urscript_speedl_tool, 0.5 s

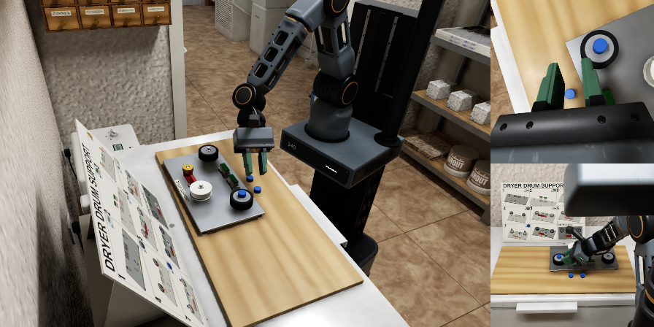R 59 555 757, 13 65 -75, -98 -4 -20, 25. Camera 657, 3 58 81, 100 -6 0

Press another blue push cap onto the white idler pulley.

speedl(in_tool([-0.044, -0.027, 0.003, 0.20, -0.02, -0.09]), a=5)
rq_move(187)
